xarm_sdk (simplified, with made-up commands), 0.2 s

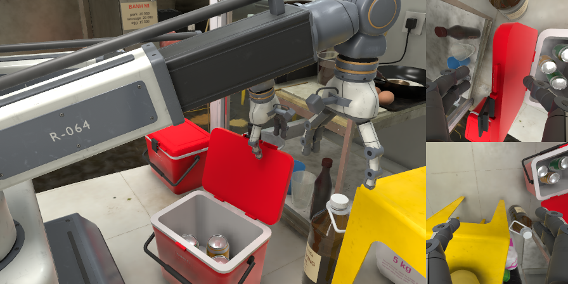R 604 -306 555, 0 0 -100, 0 100 0, 110, tips 0 -64 146, 12 63 147, -12 63 147. L 716 4 423, 30 9 -95, -92 -26 -31, 77, tips 0 47 146, 12 -47 146, -12 -47 146. Camera 150 -656 864, 45 76 -46, 86 -51 0
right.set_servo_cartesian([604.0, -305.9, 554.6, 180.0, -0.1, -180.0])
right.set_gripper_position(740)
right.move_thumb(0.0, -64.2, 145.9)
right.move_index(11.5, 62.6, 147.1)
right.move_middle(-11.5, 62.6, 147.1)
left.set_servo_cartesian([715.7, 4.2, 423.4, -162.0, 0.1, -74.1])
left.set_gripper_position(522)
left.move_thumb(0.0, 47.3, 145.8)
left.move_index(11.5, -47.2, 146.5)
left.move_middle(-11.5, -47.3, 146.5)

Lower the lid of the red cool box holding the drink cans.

right.set_servo_cartesian([604.1, -305.9, 554.3, 180.0, -0.1, -180.0])
right.set_gripper_position(637)
right.move_thumb(0.0, -57.2, 145.9)
right.move_index(11.5, 51.6, 147.1)
right.move_middle(-11.5, 51.6, 147.1)
left.set_servo_cartesian([701.1, 0.2, 394.9, -162.1, 0.1, -74.2])
left.set_gripper_position(534)
left.move_thumb(0.0, 53.3, 145.9)
left.move_index(11.5, -44.3, 146.5)
left.move_middle(-11.5, -44.3, 146.5)
